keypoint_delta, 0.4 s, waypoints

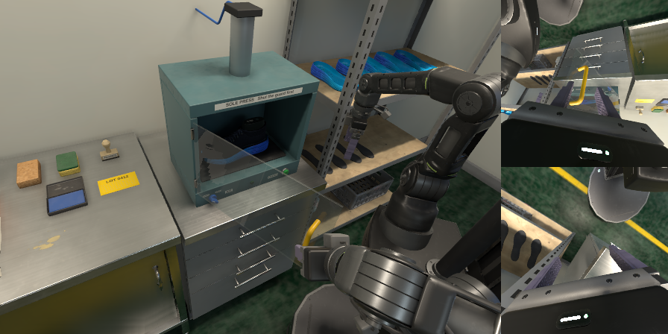R 431 633 876, 0 100 0, -26 0 -96, 110. L 171 500 321, -4 76 64, -100 0 -6, 50. Camera 740, 5 66 75, 100 -8 0

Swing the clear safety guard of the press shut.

R500500500 L497550542
